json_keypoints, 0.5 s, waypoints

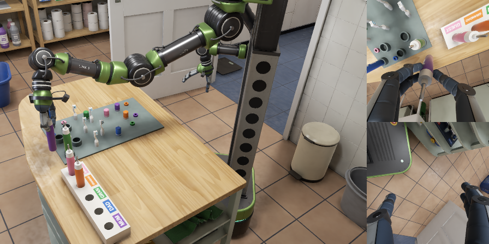R 185 -219 760, 36 0 -93, 93 0 36, 126, tips 0 -75 146, 12 74 147, -12 74 147. L 653 616 1011, 1 -5 -100, -23 97 -6, 18, tips 0 17 145, 12 -18 147, -12 -18 147. Base. Camera 103 1579 1806, 6 -80 -59, -99 -12 6
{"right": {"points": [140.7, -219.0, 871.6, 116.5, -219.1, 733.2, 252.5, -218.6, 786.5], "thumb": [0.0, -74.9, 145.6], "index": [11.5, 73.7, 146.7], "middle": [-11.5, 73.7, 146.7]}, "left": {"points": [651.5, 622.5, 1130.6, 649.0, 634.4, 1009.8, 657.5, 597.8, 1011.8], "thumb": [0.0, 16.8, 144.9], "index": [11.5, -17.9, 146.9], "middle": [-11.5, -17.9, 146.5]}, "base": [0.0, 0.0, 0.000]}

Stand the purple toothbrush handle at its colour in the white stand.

{"right": {"points": [140.7, -219.2, 871.5, 116.5, -219.1, 733.1, 252.5, -218.7, 786.5], "index": [11.5, 73.6, 146.8], "middle": [-11.5, 73.6, 146.8]}, "left": {"points": [535.3, 789.9, 1145.1, 535.5, 794.7, 1024.7, 536.8, 772.2, 1025.9], "thumb": [0.0, 1.2, 137.8], "index": [11.5, -3.0, 141.8], "middle": [-11.5, -4.0, 141.6]}, "base": [0.0, -0.2, 0.000]}
